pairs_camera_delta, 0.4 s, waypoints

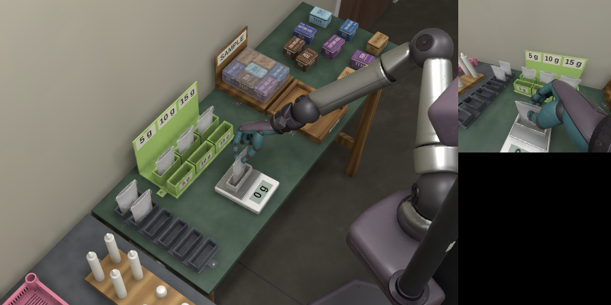R 33 12 1676, -36 86 36, -85 -46 27, 5, tips 15 36 124, 24 56 125, 7 56 125, -10 41 58, -22 41 53. Base. Camera 1497, 0 -59 -81

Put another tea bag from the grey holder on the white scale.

position x=+0 y=+10 z=+15 rotation rx=+0.0 ry=+0.0 rz=+0.0 grip=-5 thumb thumb_x=+0 thumb_y=+6 thumb_z=-2 index index_x=-1 index_y=-2 index_z=-1 middle middle_x=+0 middle_y=-3 middle_z=-1 ring ring_x=+0 ring_y=-1 ring_z=+0 little little_x=+0 little_y=+0 little_z=+0 | base forward=+0 left=+0 turn_left=+0.0
